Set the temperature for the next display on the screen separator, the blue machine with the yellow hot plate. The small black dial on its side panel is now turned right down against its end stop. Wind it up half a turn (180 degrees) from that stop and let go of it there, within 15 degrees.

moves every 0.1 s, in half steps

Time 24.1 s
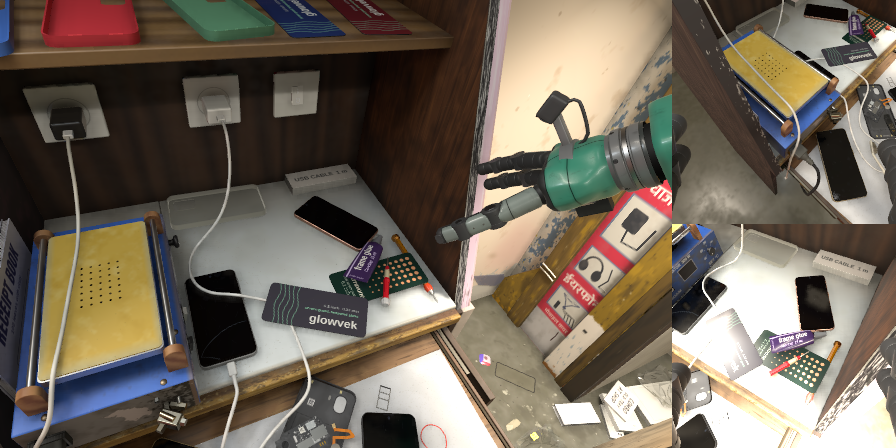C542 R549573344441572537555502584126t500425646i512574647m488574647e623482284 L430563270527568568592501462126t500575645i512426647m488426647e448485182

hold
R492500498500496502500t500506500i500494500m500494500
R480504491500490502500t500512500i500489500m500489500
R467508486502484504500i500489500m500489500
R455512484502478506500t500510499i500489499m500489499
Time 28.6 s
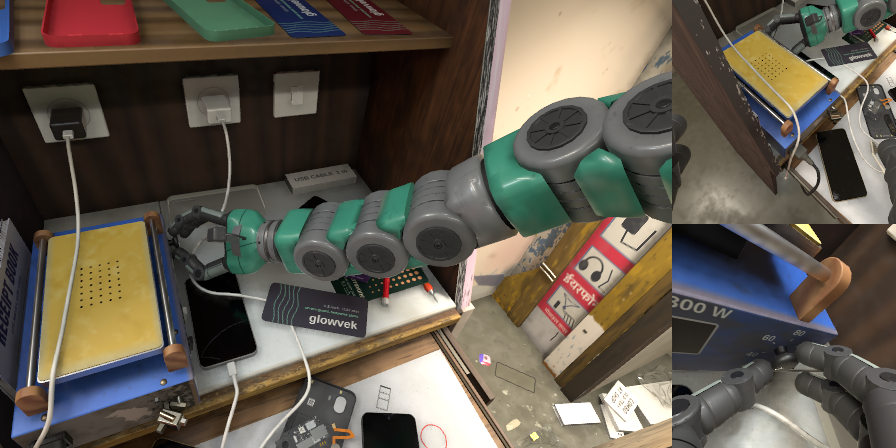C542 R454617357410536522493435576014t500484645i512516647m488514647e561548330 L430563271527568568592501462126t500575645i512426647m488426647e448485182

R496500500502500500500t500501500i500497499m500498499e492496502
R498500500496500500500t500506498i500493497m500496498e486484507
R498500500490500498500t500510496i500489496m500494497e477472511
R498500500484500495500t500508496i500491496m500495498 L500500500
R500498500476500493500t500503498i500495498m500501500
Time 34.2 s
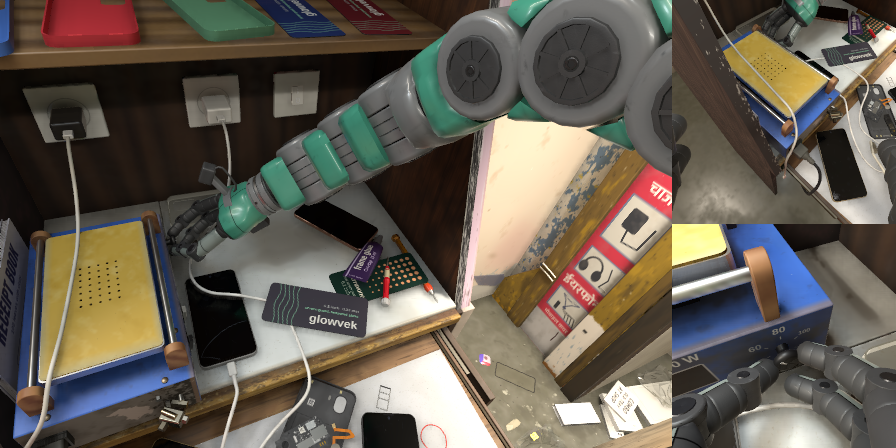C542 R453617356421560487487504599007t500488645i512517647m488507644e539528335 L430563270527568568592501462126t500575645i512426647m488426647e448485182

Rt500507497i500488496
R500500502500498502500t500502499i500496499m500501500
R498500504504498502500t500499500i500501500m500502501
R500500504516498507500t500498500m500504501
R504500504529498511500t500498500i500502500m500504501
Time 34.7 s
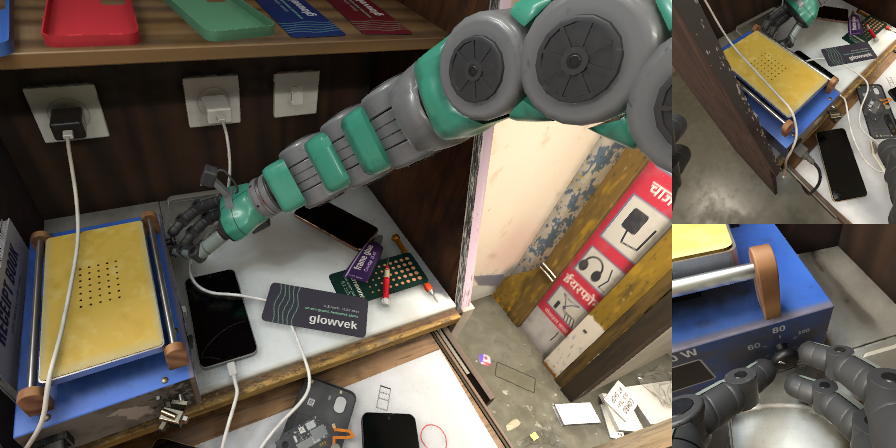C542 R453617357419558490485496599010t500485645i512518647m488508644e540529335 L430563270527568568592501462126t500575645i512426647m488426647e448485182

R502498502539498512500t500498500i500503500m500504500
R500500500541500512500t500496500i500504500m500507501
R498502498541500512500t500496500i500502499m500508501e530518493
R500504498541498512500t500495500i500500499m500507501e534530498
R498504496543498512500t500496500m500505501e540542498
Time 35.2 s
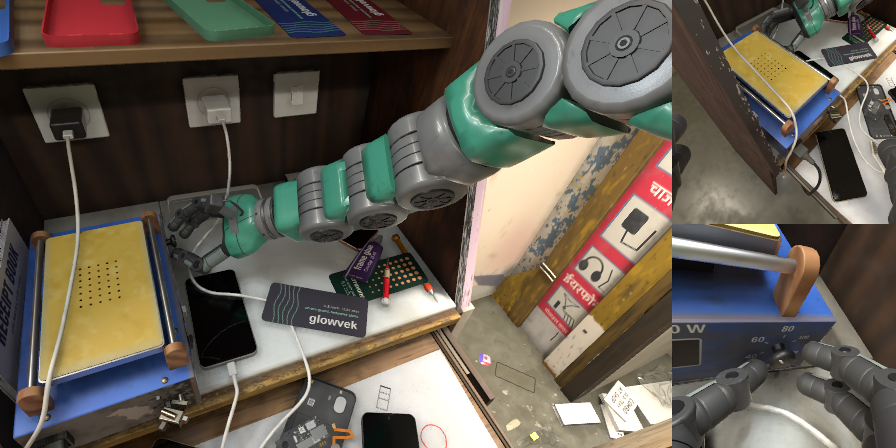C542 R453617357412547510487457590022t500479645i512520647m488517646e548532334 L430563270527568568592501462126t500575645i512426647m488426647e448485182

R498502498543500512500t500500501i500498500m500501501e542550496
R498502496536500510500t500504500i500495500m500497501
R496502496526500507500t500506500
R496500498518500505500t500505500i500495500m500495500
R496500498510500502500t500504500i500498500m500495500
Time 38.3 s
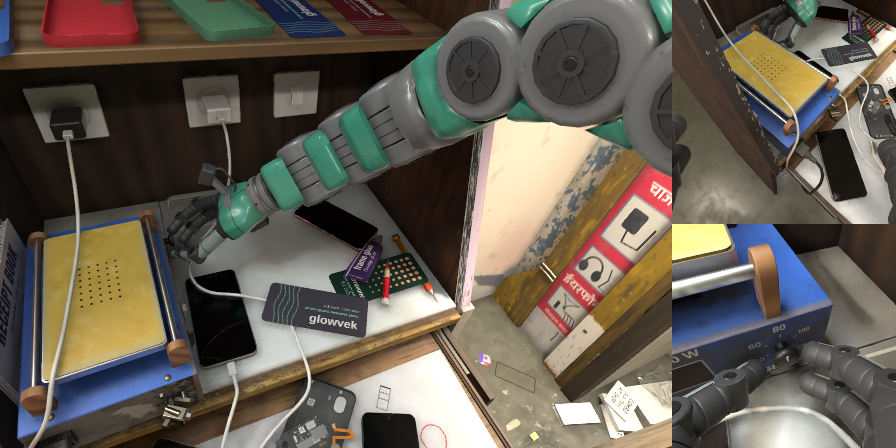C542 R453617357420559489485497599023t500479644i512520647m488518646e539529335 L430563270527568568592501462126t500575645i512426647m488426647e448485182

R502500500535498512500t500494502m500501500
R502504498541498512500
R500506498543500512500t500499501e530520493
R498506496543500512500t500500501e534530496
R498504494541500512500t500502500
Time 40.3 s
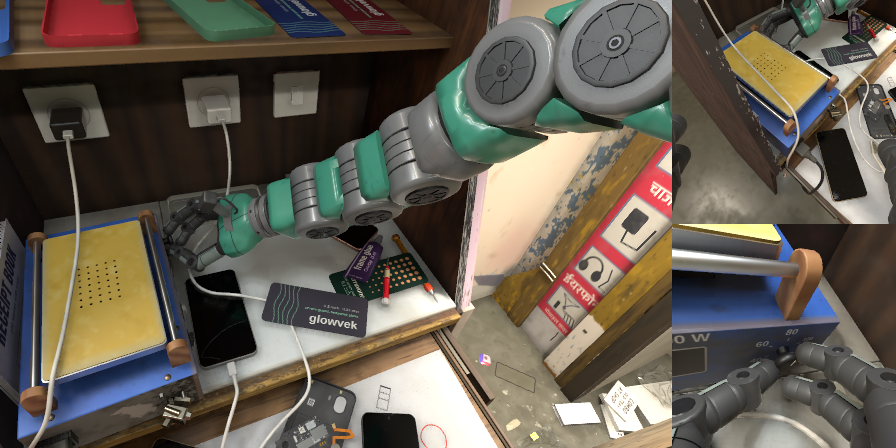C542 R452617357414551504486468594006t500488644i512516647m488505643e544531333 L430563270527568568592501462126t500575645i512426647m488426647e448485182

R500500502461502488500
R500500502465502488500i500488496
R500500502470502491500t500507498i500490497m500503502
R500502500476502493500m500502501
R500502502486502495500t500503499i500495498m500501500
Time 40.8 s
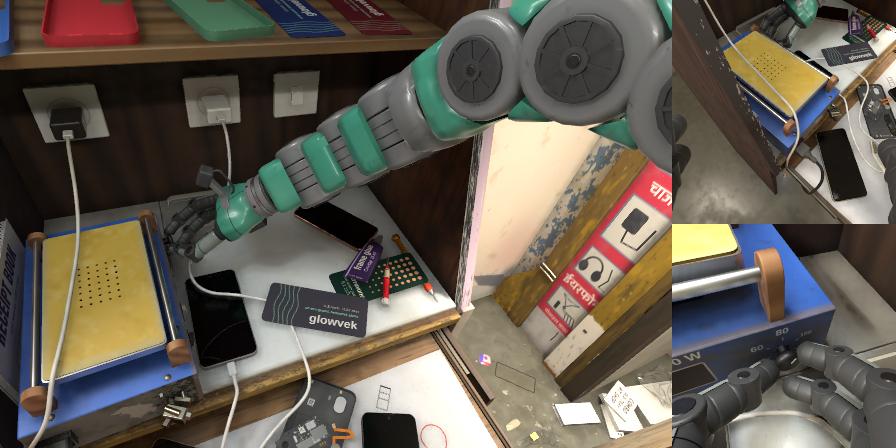C542 R452617356420559489485498599006t500488644i512517647m488506644e539529334 L430563270527568568592501462126t500575645i512426647m488426647e448485182

Rt500499500i500499500m500499499
Rt500498500i500500499m500500499
Rt500498500i500501500m500501500
Rt500497500i500502500m500503500
Rt500496500i500503500m500504500
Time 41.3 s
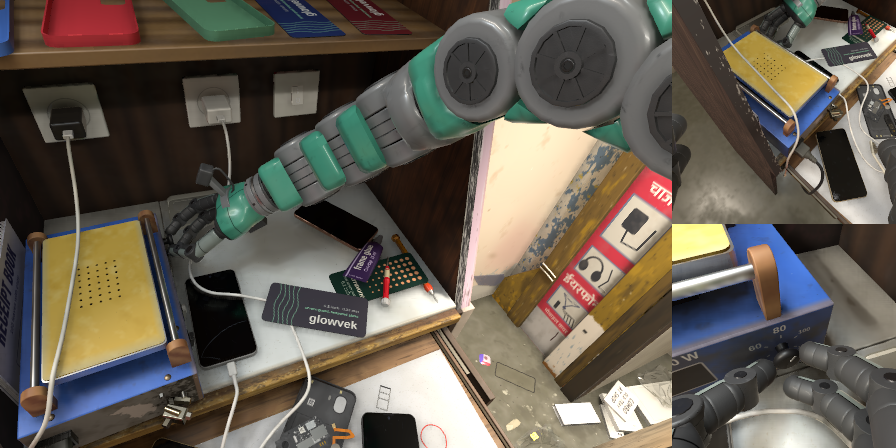C542 R452617357421560488486500599010t500486645i512519647m488507643e538529335 L430563271527568568592501462126t500575645i512426647m488426647e448485182

Ri500503500
Ri500502500
Ri500499500
Rt500498500
R500500500510500504500
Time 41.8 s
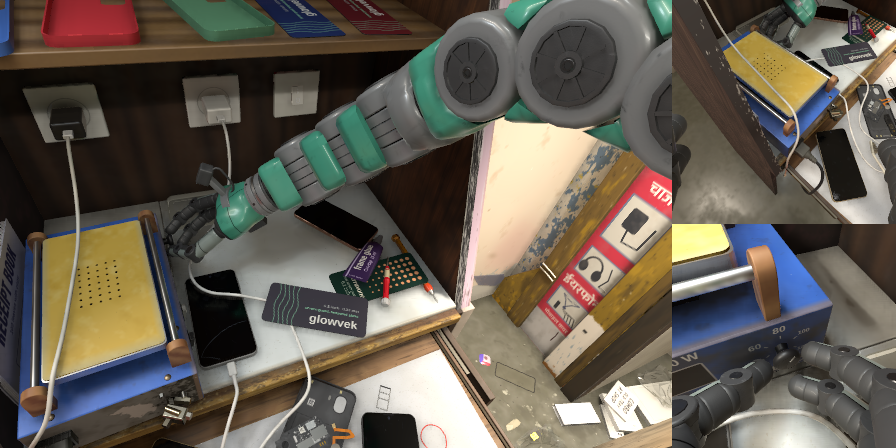C542 R452617357420559489486499599015t500483644i512520647m488510643e538529335 L430563270527568568592501462126t500575645i512426647m488426647e448485182

R504500502524498509500t500497500
R504500502535498512500
R502502500541498512500m500503502
R500504496543498512500t500499501m500506503e530518493
R500504496543500512500t500499501m500507503e534530496
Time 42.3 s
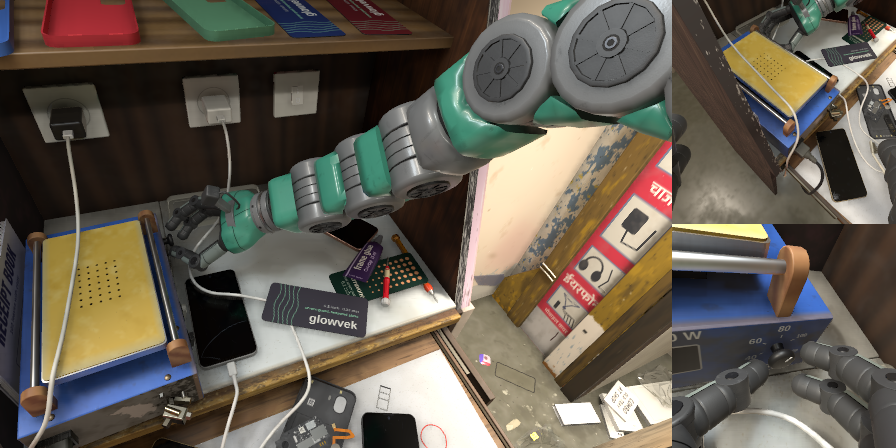C542 R452617357414550507487464592019t500481645i512519647m488513645e545531333 L430563271527568568592501462126t500575645i512426647m488426647e448485182

R498504494541500512500m500506502
R498504498541498512500i500498500m500502502
R498502498536498510500t500504501i500494500m500497501
R496502498526500507500
R496500498518500505500i500497500m500494500
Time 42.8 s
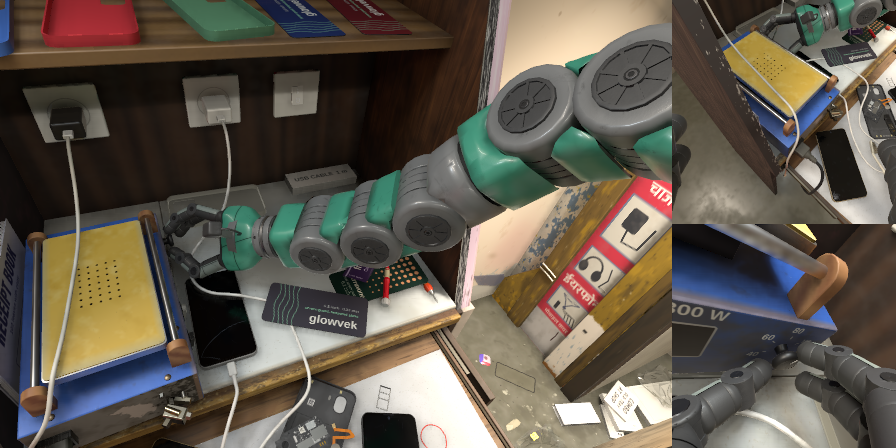C542 R452617357410538520491438578016t500483646i512517647m488515647e554542333 L430563270527568568592501462126t500575645i512426647m488426647e448485182

R496500498510500502500t500505500i500500499
R496500498t500504498i500494498m500497499
R496500498498500500500t500508496i500490496m500494497
R496498498492498498500t500512494i500486495m500492495
R496498498486498495500
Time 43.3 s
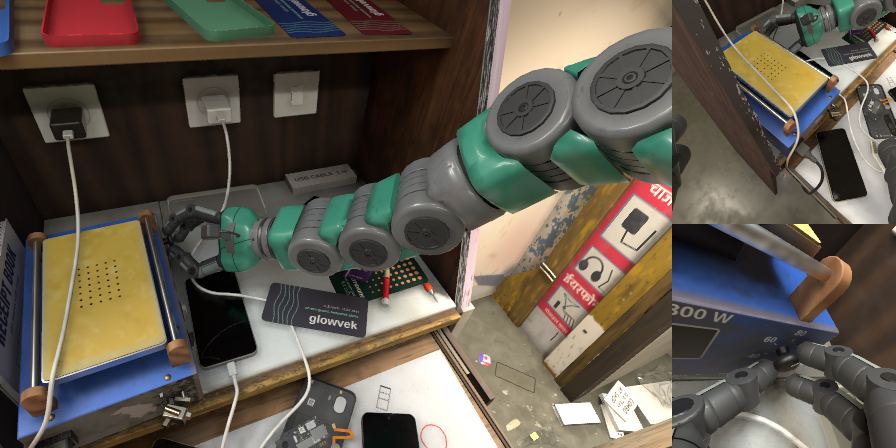C542 R452618357410538520491438578007t500487644i512516647m488506644e554542332 L430563270527568568592501462126t500575645i512426647m488426647e448485182

R498498500478500493500i500486495m500495498
R498496500472500491500t500510496
R498496502466500490500t500509496m500499500
R498496502463500488500t500509497m500500501
R498496502461500488500t500510496
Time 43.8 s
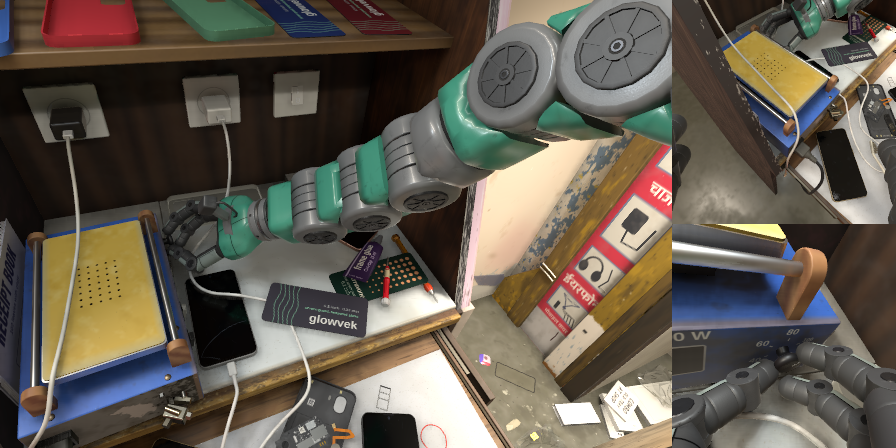C542 R452617357413549509487461591005t500487644i512516647m488503643e546533333 L430563270527568568592501462126t500575645i512426647m488426647e448485182

R498498502459500488500
R498498500461502488500m500499500
R498498500465502488500
R498500500470500491500
R500500498476500493500
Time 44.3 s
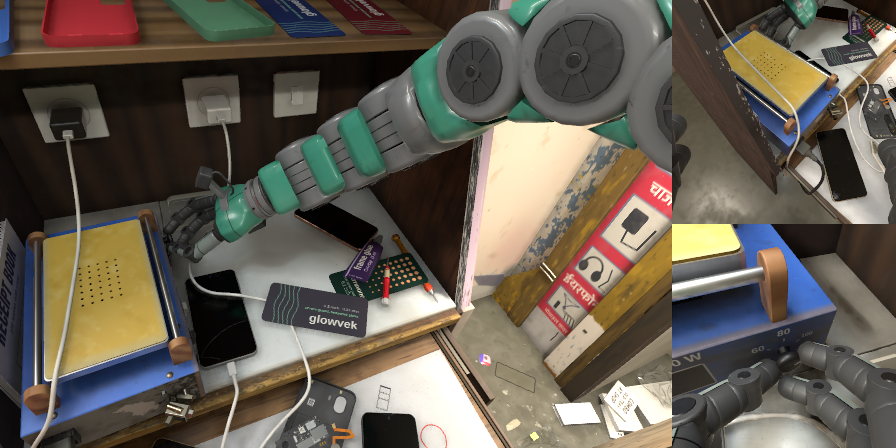C542 R452617357419558490485496599004t500489644i512518647m488503643e539529334 L430563270527568568592501462126t500575645i512426647m488426647e448485182

R500500498486500495500t500508497i500483494
hold
hold
R498502502512494505500
R496502506526490509500
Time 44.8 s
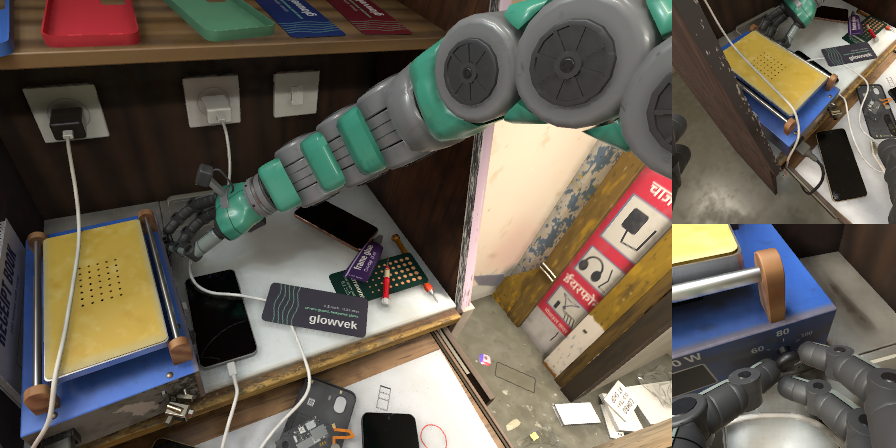C542 R451617357419558490483494598004t500488644i512517647m488503643e539529335 L430563270527568568592501462126t500575645i512426647m488426647e448485182

R496502506537492512500
R496502504543496514500
R496502498539498514500i500486495
R496504496531500511500e518516495
R496502498520500505500e506510494
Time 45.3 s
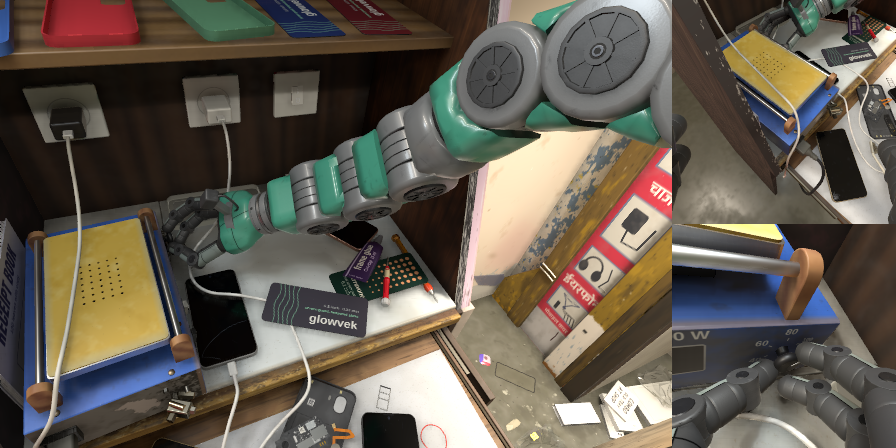C542 R451617358413549505484461591005t500487645i512516647m488503643e544532334 L430563271527568568592501462126t500575645i512426647m488426647e448485182

R498502498e500504498
L500500500
hold
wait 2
R496500502494498498500
R494502504488496495500
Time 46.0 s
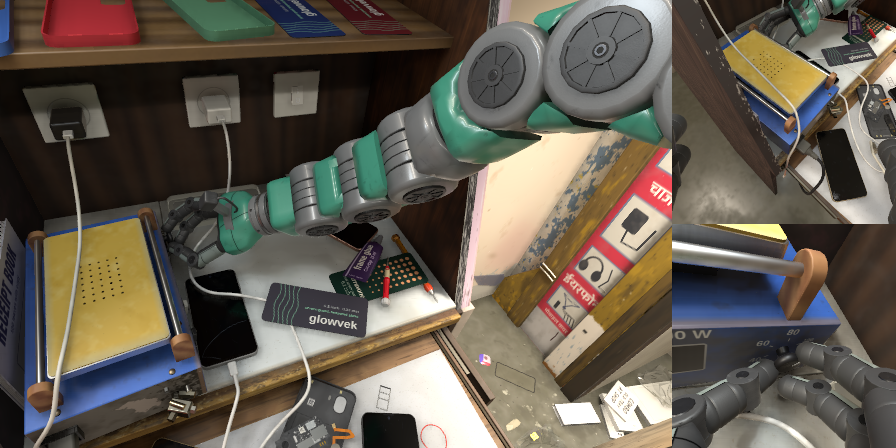C542 R451617358413549505483462591005t500487645i512516647m488503643e544532334 L430563270527568568592501462126t500575645i512426647m488426647e448485182

R496502504484496495500
R496502502482498493500
R496500502482500493500
R496502500484500493500
hold
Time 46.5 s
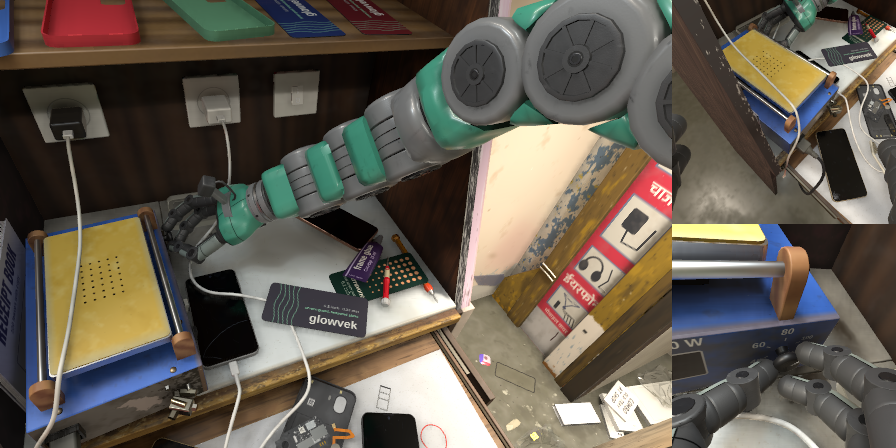C542 R451617359416554496480477595005t500487645i512516647m488503643e540531335 L430563270527568568592501462126t500575645i512426647m488426647e448485182

hold
hold
R498502500t500505498i500492497
R498502502t500501500i500499500
R500502504t500499500i500501500m500501500
R502502502t500499500i500502500m500502500
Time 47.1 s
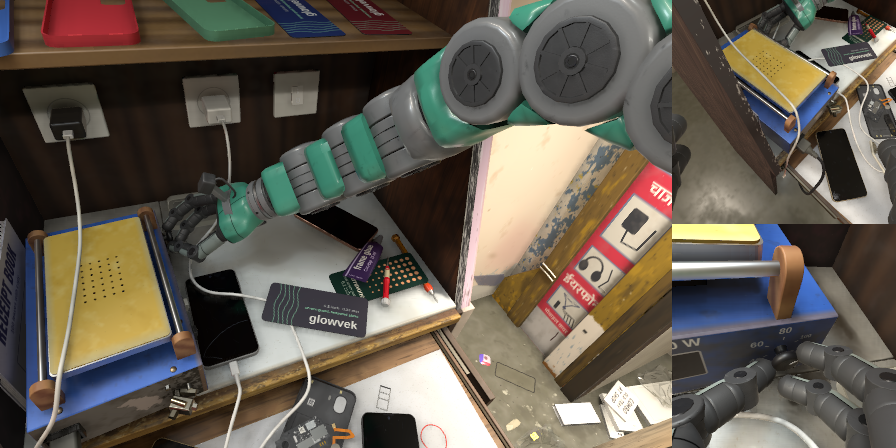C542 R451617359416555495480478595008t500485645i512517647m488503643e540531335 L430563270527568568592501462126t500575645i512426647m488426647e448485182

R506500502502500500500t500498499i500503500m500503500
R510498500504500500500t500501499i500499500m500501500
R520492497506502502500t500495500i500505500m500507501
R528488491508502502500t500497500i500501499m500510502
R537482488510502500500t500491501i500507499m500517503
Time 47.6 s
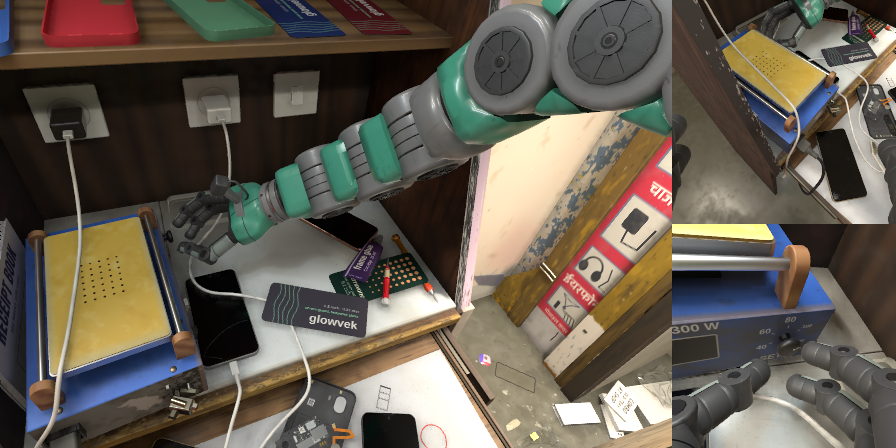C542 R456615358415553499481472594017t500482645i512520647m488511644e545528335 L430563271527568568592501462126t500575645i512426647m488426647e448485182

R543478482510500500500t500497501i500501500m500510503
R547476476510500500500t500493501i500506500m500512502
R549472476510500500500t500497500i500502500m500505501
R545476478508500500500t500492500i500507500m500510500e551474486
R539478482508500502500t500490500i500509500m500511500e545478488
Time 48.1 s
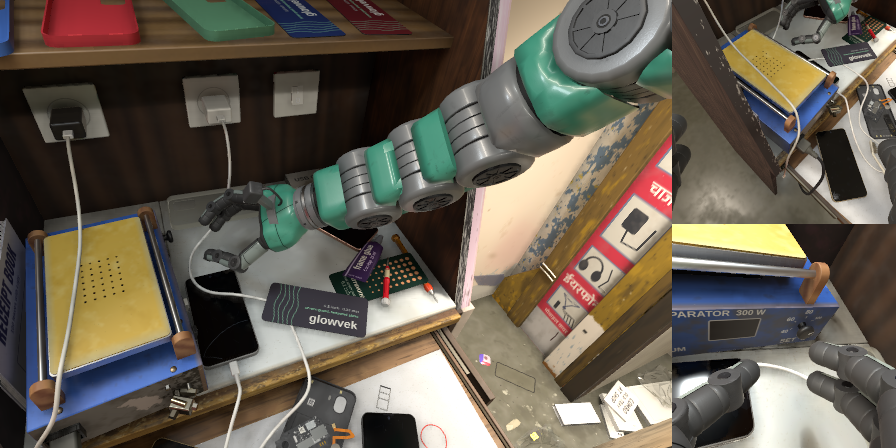C542 R468608352415552505483463591036t500473646i512526647m488525647e559521332 L430563270527568568592501462126t500575645i512426647m488426647e448485182

R531486487506500500500e534486492
R520494491e524492495
R510494496502500500500e510494498
Re502496498
hold
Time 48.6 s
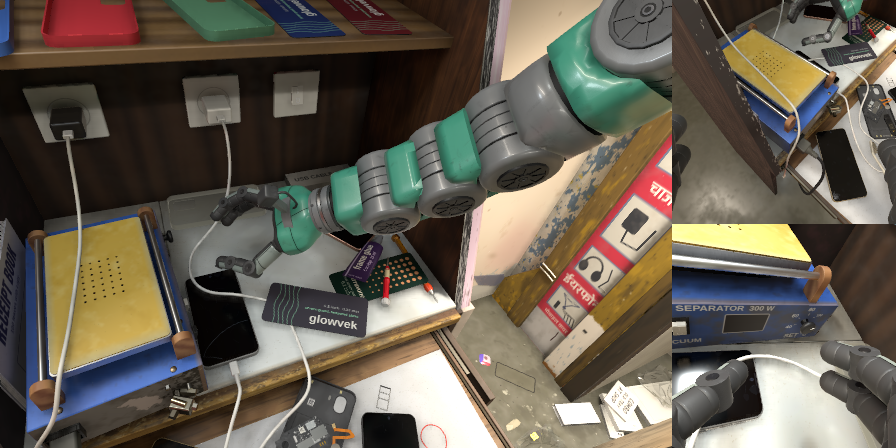C542 R472607351414551506483461591050t500466646i512533647m488533647e565519331 L430563270527568568592501462126t500575645i512426647m488426647e448485182

hold
hold
hold
hold
hold
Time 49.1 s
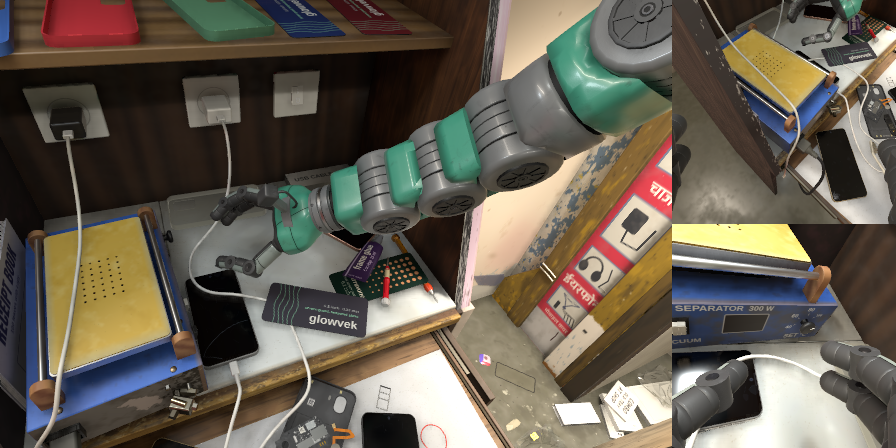C542 R472606351414551506483461591050t500466646i512533647m488533647e565519331 L430563270527568568592501462126t500575645i512426647m488426647e448485182

hold
hold
hold
hold
hold
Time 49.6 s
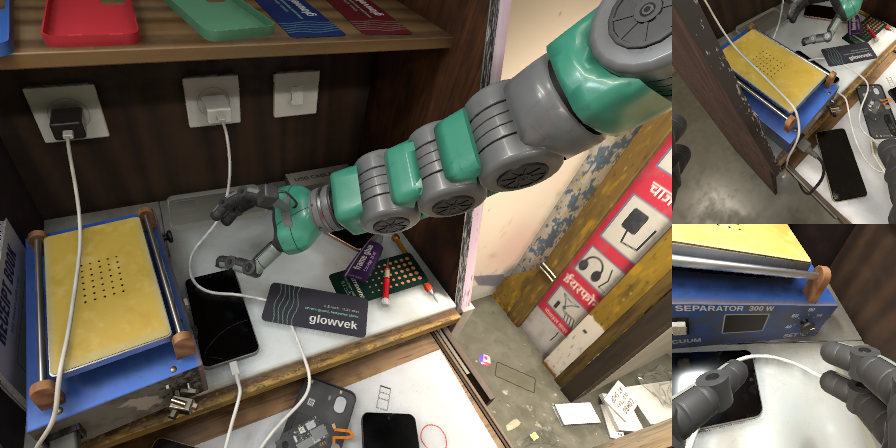C542 R472606351414551506483461591050t500466646i512533647m488533647e565519331 L430563270527568568592501462126t500575645i512426647m488426647e448485182

done
